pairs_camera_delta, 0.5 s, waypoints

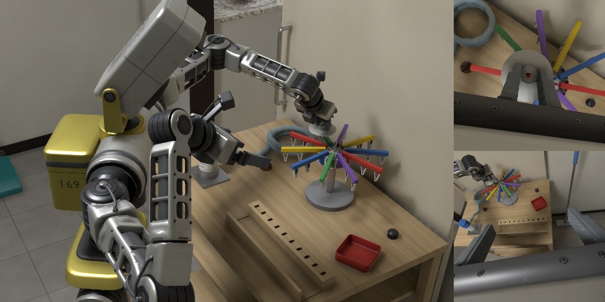R 33 -8 1256, 62 15 77, 64 47 -61, 110. L 286 -82 1906, 35 44 83, 77 36 -52, 25. Base. Camera 1236, 1 -83 -55

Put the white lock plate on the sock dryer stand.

R: position x=+0 y=+0 z=+0 | L: position x=+37 y=+30 z=-21 rotation rx=-0.2 ry=+9.4 rz=+5.8 grip=-25 | base forward=+0 left=+0 turn_left=+0.0
